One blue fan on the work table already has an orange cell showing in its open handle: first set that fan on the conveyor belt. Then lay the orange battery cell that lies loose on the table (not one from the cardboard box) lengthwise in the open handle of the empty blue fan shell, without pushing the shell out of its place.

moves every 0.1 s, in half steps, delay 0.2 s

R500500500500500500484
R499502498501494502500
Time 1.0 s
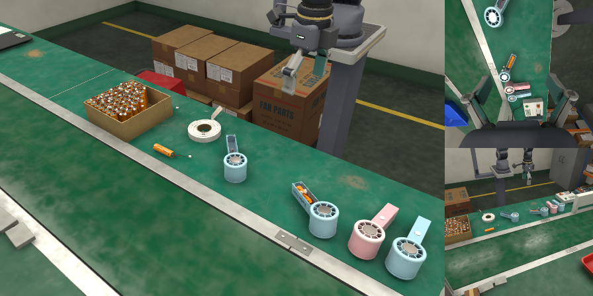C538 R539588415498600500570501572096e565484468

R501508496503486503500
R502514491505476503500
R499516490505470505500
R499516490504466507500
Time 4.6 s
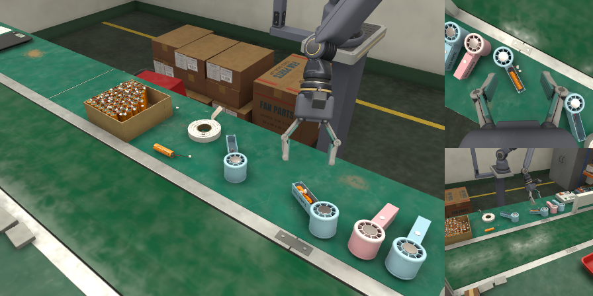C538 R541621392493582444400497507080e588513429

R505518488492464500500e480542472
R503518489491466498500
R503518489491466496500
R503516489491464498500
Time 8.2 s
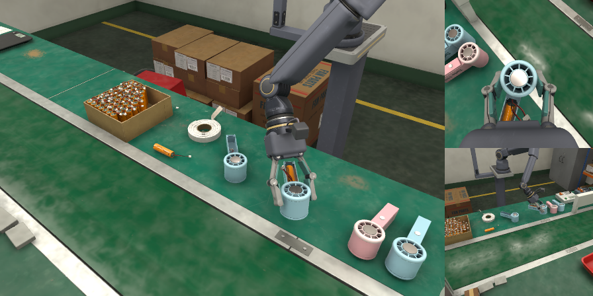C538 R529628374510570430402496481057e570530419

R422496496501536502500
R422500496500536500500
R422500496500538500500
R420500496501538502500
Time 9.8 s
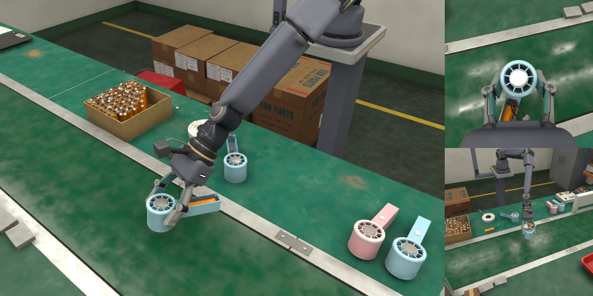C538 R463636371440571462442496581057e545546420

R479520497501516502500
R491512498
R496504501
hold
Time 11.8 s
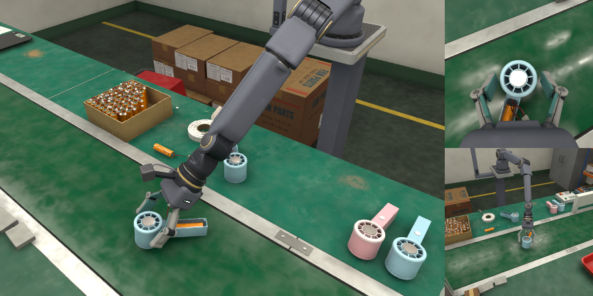C538 R458646370437571469453496588080e539558422

R524454512501512498500
R534432520499520498500
R539424529501526496460
R531440546501530496460
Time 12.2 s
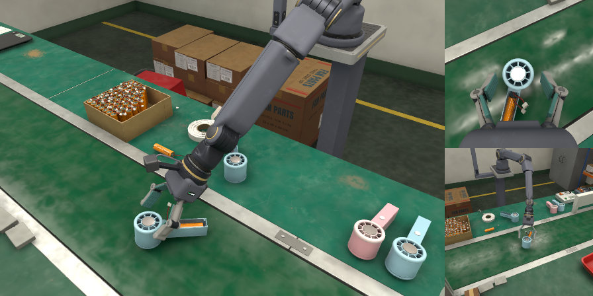C538 R462637373435572475461496592080e545548420

R515466564501534496460
R503484574501536496500
R498496579501536496460
R495502582499536496462
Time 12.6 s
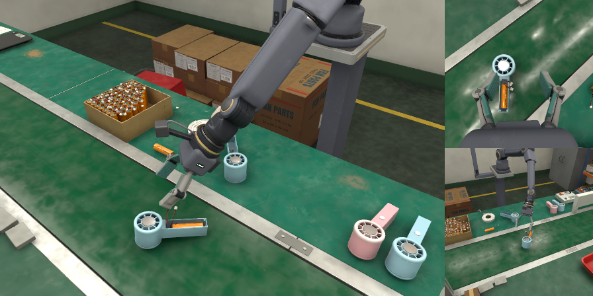C538 R466628385433574491484497599069e550536421

R495502582499536496500
R494502580499536496500
R494504580499534496500
R494506580498534494500
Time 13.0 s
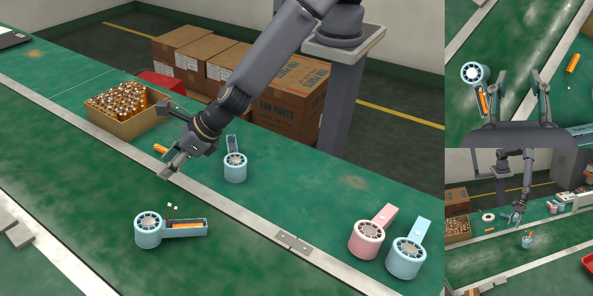C538 R465629403435576509511498599034e549533423

R496508580499536496500
R496512580499536496500
R496514578499534496500
R497512569497530497500
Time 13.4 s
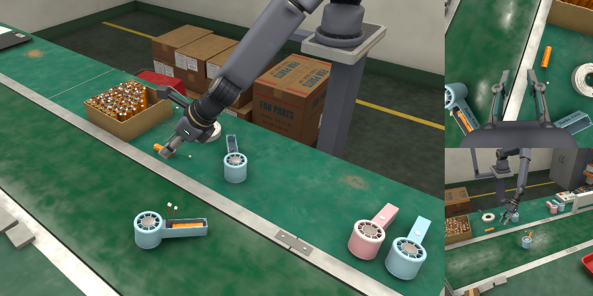C538 R464631421442578524537499593031e545532425

R498512556498526499500
R497510542499520498500
R497508530499514498500
R500504516
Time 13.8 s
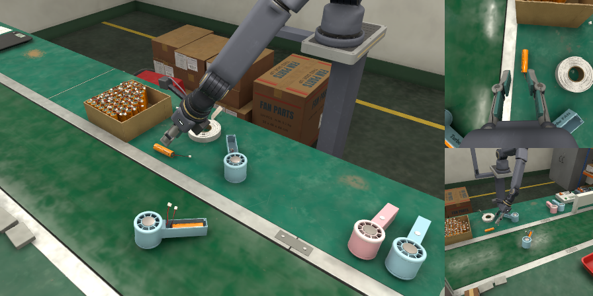C538 R463633434450580534555500584031e540532427

R502502506500502500500
hold
R499500498
hold
hold
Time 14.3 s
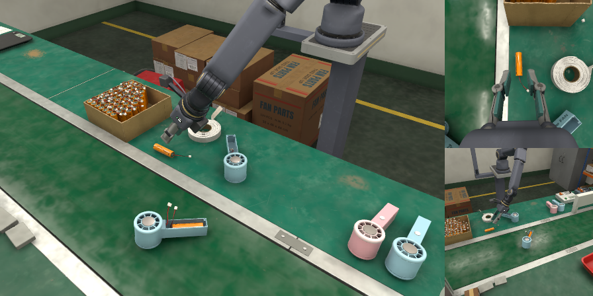C538 R463634436451580535557500582031e539532428

R491524506
R484548510
R483558513
R485554512
R488544509
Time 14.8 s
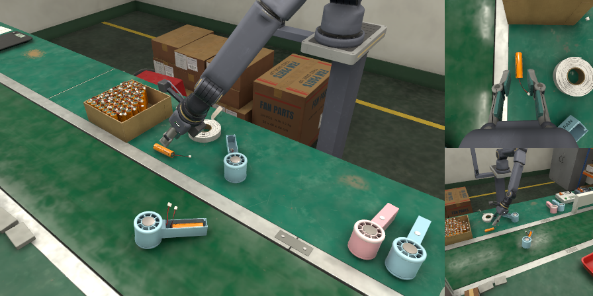C538 R461639437451580535558500582031e537537427

R491530506498500501477
R495516503
R498506501
hold
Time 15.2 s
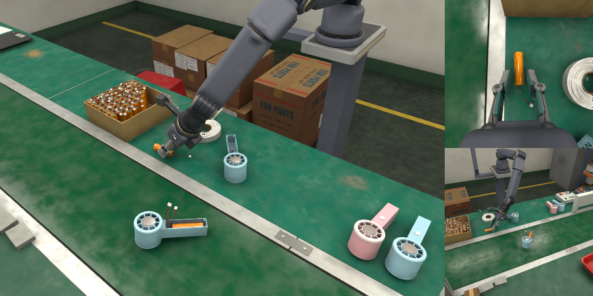C538 R458649440451580535558500582031e533546427

R500500500
hold
hold
hold
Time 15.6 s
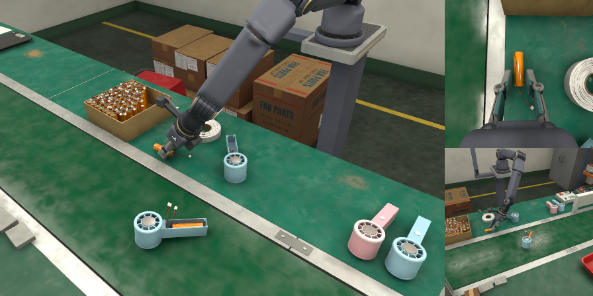C538 R458650440451580534558500582020e533546427

hold
R510484499497508497500
R522468498494518491500e499462511
R532456496491526488500e496446518
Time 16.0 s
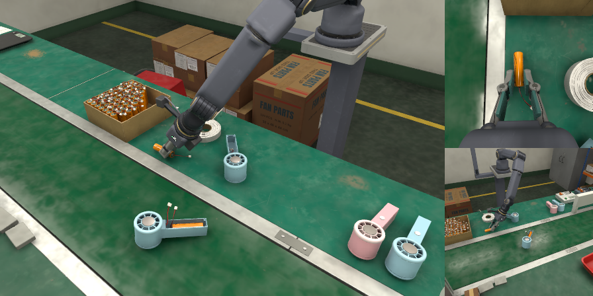C538 R459649440451580535558500581018e533544428

R542448495490532486500e496438526
R546446494488534487500e499436527
R548450494487534489500e501440527
R552456493487532489500e505446526
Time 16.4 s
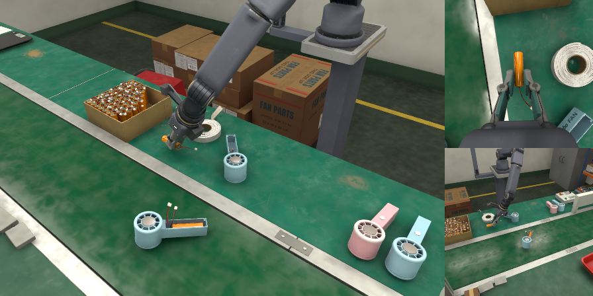C538 R466639439466587537574500568018e533531432

R556462494485532489500e509450525
R562470492485534489500
R568480491485534489500
R570488490483534492500
